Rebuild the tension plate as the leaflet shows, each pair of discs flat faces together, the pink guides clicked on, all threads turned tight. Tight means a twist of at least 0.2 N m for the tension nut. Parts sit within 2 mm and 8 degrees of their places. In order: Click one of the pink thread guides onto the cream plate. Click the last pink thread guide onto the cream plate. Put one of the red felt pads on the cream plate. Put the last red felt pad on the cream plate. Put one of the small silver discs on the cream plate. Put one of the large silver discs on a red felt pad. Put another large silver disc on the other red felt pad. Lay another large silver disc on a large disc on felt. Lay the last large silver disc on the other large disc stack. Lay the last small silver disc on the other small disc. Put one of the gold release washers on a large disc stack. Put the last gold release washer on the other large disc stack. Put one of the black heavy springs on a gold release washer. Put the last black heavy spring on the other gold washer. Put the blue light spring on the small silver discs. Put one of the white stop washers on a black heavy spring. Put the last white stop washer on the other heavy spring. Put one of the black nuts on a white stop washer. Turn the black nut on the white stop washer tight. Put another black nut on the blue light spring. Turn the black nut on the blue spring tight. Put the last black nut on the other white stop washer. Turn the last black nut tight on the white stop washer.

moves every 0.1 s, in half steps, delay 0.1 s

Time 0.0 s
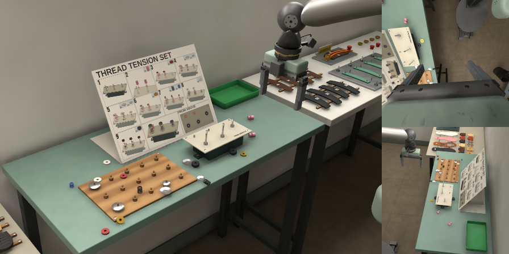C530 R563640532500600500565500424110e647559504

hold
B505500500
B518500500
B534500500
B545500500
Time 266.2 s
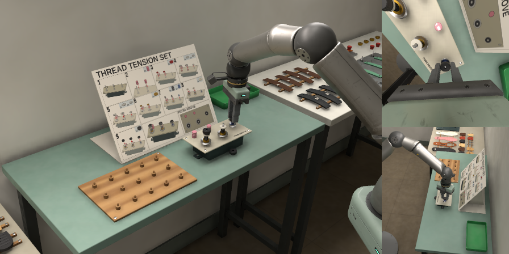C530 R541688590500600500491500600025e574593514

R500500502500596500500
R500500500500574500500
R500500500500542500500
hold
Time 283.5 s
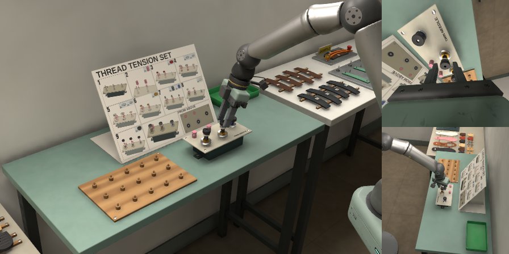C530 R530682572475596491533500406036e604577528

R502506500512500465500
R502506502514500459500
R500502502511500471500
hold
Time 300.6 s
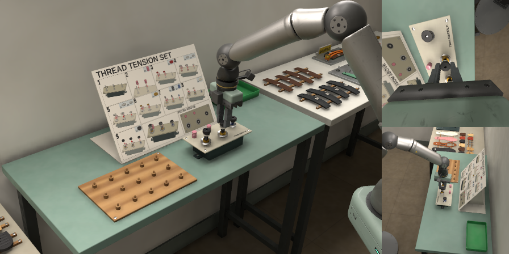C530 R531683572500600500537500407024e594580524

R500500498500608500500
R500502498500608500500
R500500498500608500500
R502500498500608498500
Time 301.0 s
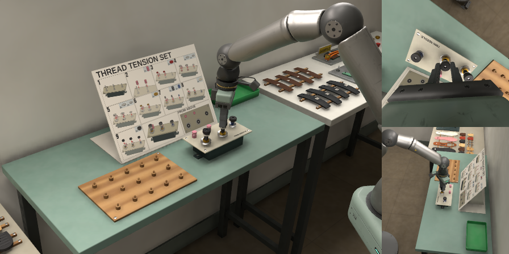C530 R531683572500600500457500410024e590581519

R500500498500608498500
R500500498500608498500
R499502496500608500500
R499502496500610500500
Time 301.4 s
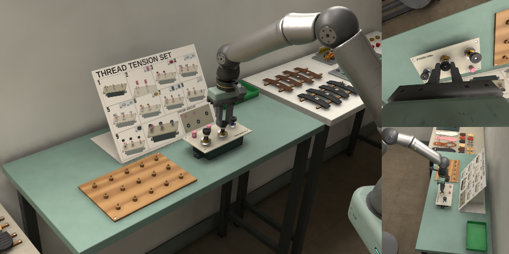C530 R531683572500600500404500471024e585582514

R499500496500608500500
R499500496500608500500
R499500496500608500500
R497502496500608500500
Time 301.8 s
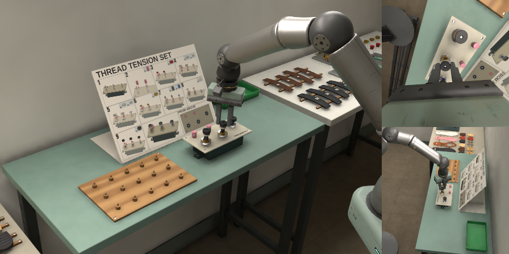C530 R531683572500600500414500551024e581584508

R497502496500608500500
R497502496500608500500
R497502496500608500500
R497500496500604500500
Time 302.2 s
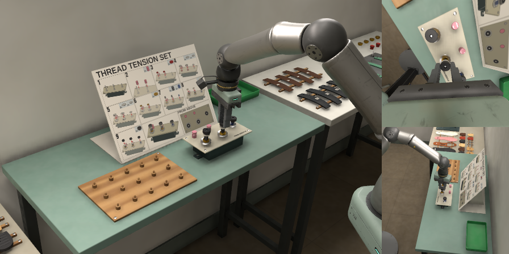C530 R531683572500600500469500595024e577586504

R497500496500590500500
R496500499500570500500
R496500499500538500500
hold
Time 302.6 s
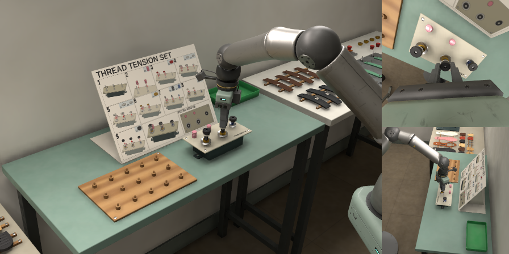C530 R531683572501600500531500595024e572589500

hold
R500500500500500500500
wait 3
R498500498500470500510
R496500499500436502500
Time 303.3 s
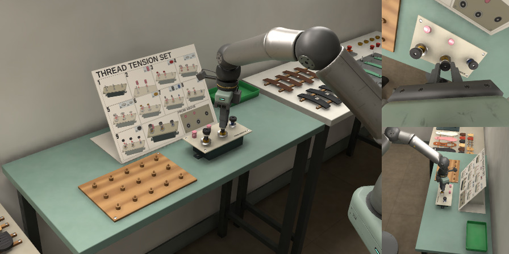C530 R531683572501600500529500596025e573589500

R498502500500410500500
R502500502500392500500
R500500500500386500500
R500500500500384500500
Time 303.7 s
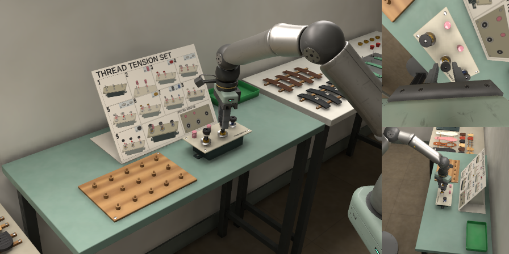C530 R531683572500600500458500591034e578585505

R500500500500384500500
R500498500498384500500
R500500500498384500500
R500500500500384500500
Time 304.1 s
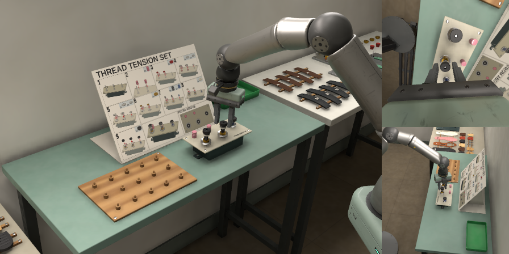C530 R531683572500600500407500536034e582583510

R502500500500384500500
R500500500500384500500
R498500500500384500500
R500500500500384500500
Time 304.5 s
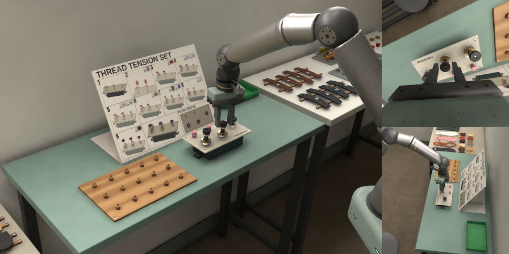C530 R531683572500600500413500450034e587581515

R500500500498384500500
R500500500498384500500
R500500500500384500500
R502500500500384500500
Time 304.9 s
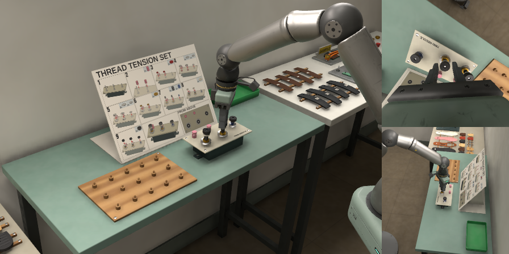C530 R531683572500600500495500400034e592581522

R500500500500384500500
R500500500500384500500
R500500500500384500500
R500500500500384500500
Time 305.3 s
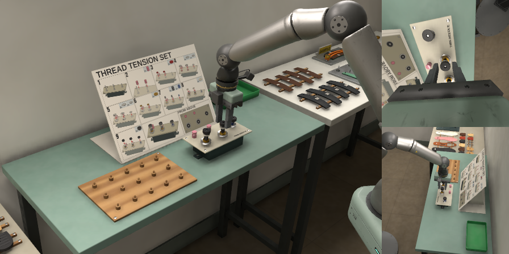C530 R531683572500600500567500426034e595581526

R500502500500384500500
R500502500500388500500
R500500500498404500500
R500498500498426500484
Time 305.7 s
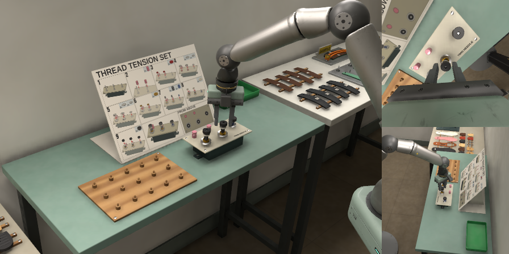C530 R531683572501600500600499504034e599582532

R500500500500458500500
hold
R498500498500498502500
R498500498500504502500
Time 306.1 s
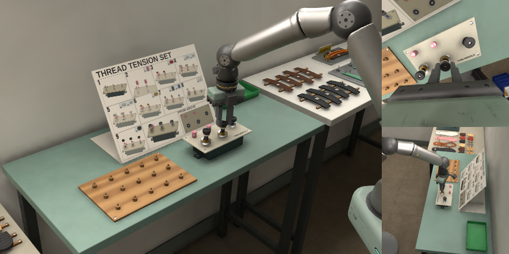C530 R531683572501600500592500539024e601582534

R498500498500530500500
R498500498500560500500
R498500498500588500500
R498500498500608500500
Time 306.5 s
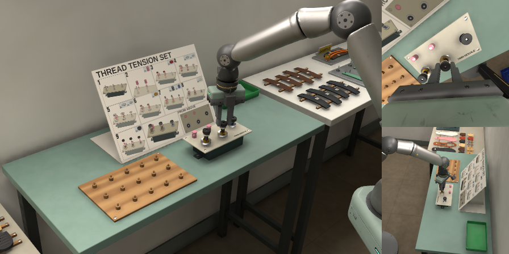C530 R531683572500600500600500509024e599581531

R498500498500618500500
R500500498500620500500
R500500498500618500500
R500500498500618500500
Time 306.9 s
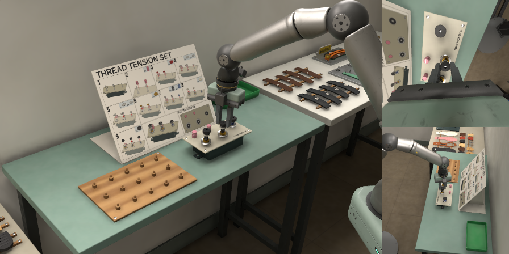C530 R531683572500600500571500429024e595581526

R500500498500618500500
R500500498500618500500
R500500498500618500500
R500500498500618500500
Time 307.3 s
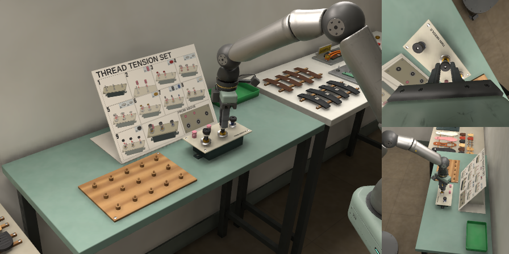C530 R531683572500600500490500401024e591581520

R500500498500618500500
R500500498500618500500
R500500498500618498500
R500500498500618498500
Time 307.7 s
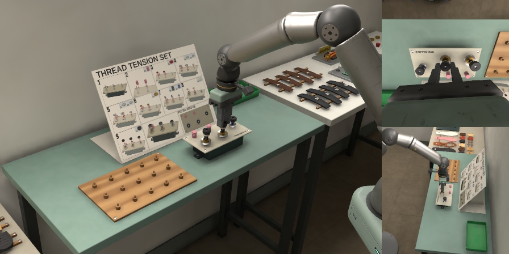C530 R531683572500600500416500446024e586582515

R500500498500618500500
R500500498500616500500
R500500498500618500500
R498500498500618500500
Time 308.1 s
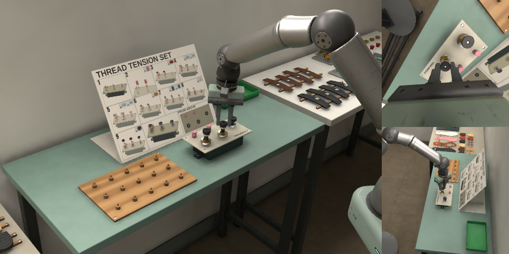C530 R531683572500600500405500531024e581583509

R498502498500618500500
R498502498500616500500
R498500498500616500500
R498500498500614500500
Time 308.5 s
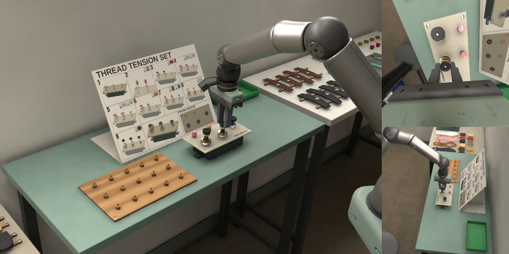C530 R531683572500600500464500593024e576586504

R498500498500598500500
R498500498500574500500
R498500498500542500500
hold
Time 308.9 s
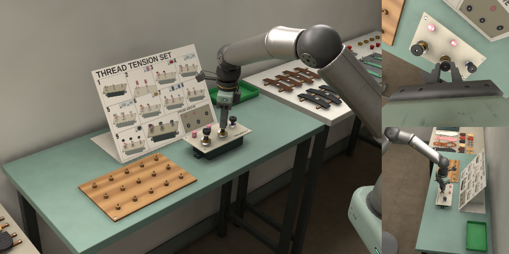C530 R531683572500600500529500596024e573589500

hold
R498500498500472500510
R498500498500440500500
R498500498500414500500
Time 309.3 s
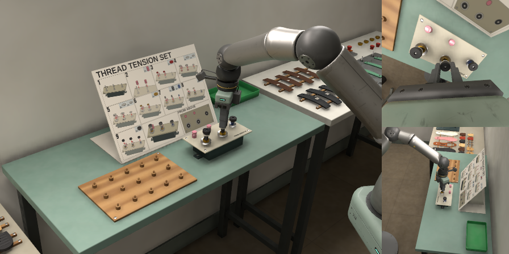C530 R531683572500600500523500597029e573589500

R500500502500398500500
R502500502500392500500
R500500500500390500500
R500500500500390500500
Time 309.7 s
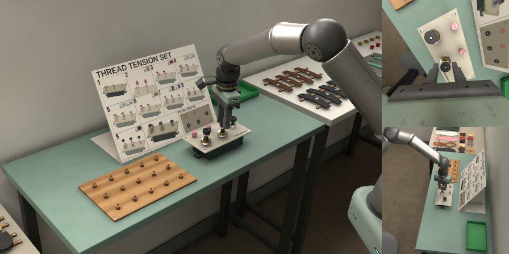C530 R531684572500600500443500582034e579585506

R500500500500390500500
R502500500498390498500
R500500500498390500500
R498498500500390500500
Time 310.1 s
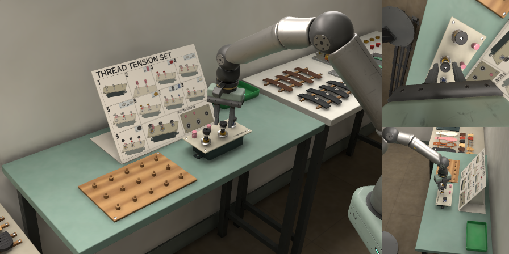C530 R531684572500600500401501513034e584583512

R500498500500390500500
R500500500500390500500
R500500502500390500500
R500500498500390500500
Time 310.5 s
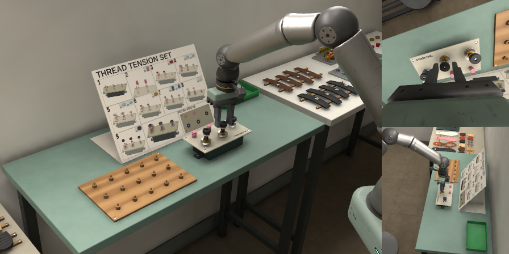C530 R531683572500600500425500434034e588581517

R500502500500390500500
R502500500500390500500
R500500500498390500500
R500500500498390500500
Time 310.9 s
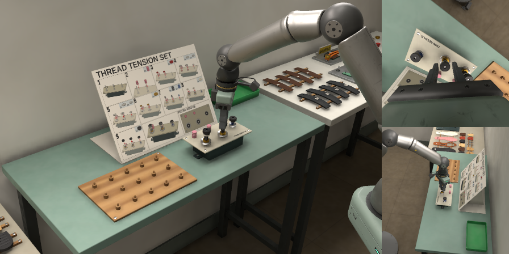C530 R531683572500600500499500400034e592581522

R500500500500392500500
R500500500500392500500
R500500500500390500500
R500502500500390500500
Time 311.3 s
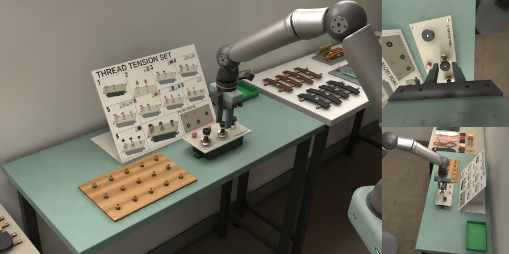C530 R531683572500600500574500432034e596581528

R500500498500390500500
R500500500500390500500
R500500502500392500500
R500500500500408500500
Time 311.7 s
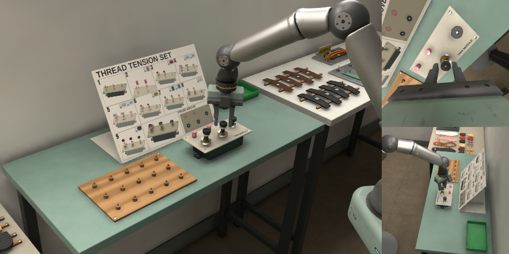C530 R531683572501600500599499510034e600582533

R500500500498430500482
R500500500498462500500
R498500500500488502500
hold
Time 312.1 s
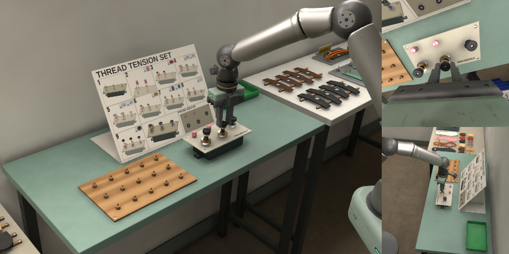C530 R531683572501600500586500551025e602582535

R498500500500506500500
R498500498500528500500
R498500498500554500500
R498500500500580500500
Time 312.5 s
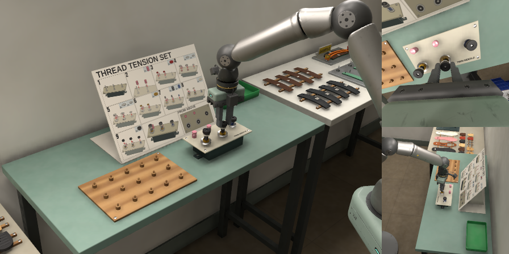C530 R531683572500600500590500544025e601582535

R498500500500596500500
R498500500500604500500
R498500500500606500500
R498500500500606500500
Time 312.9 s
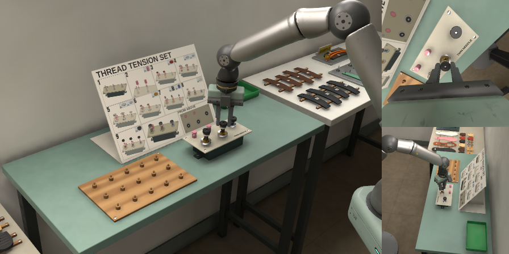C530 R531683572500600500595500468025e597581529

R500500500502606500500
R500500500502606500500
R500500498500604500500
R500500498500604500500
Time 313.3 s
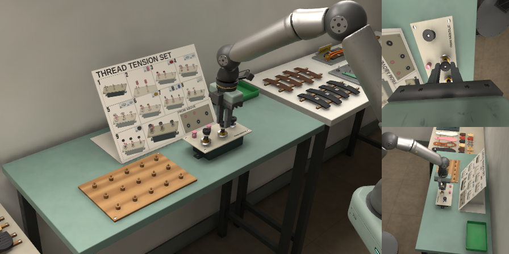C530 R531683572500600500543500410025e593581524

R500500498500604500500
R500500498500604500500
R500500498500604500500
R500500498500604500500
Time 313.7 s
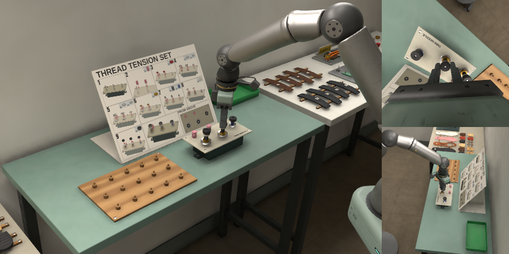C530 R531684572500600500475500403025e590581520

R500500498500600500500
R500500498500586500500
R500500498500566500500
R499500496500538500500
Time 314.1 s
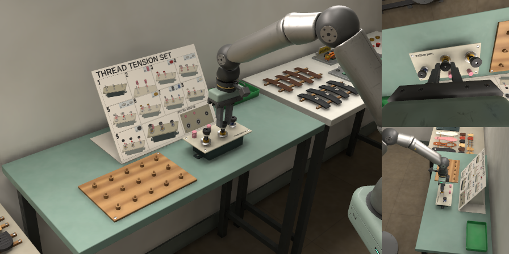C530 R531684572500600500413500451025e586582515

hold
hold
R499500496500512500500
R499500496500526500500
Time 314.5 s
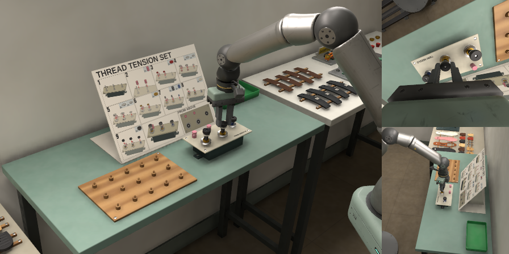C530 R531684572500600500408500462025e586582514

R499500496500538498500
R499500496498548498500
R499500496498552500500
R499500496500552500500
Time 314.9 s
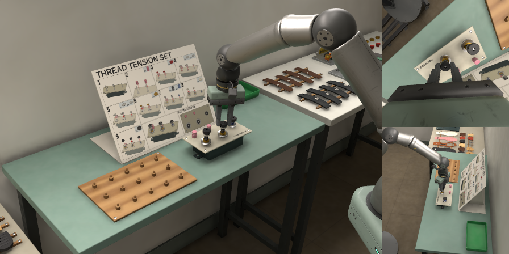C530 R531684572500600500400500492025e584582512

R498500498500552500500
R498500500500552500500
R498500500500552500500
R498500500500552500500
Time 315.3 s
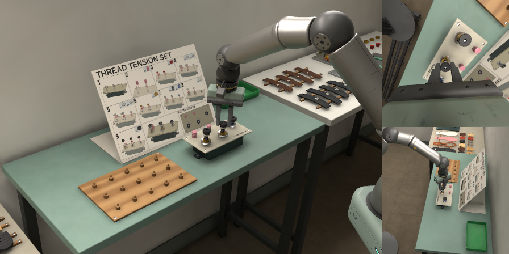C530 R531684572500600500405500530024e581583510

R500500500500540500500
R500500500500526500500
R500500500500494500500
hold
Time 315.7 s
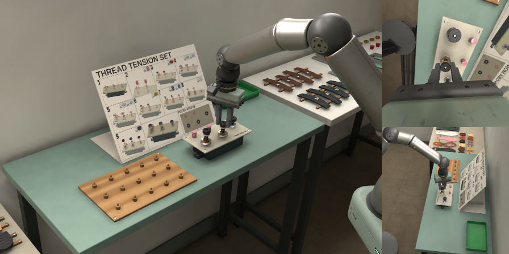C530 R531684572500600500414500551025e581584509

hold
hold
hold
R500500502500510500500
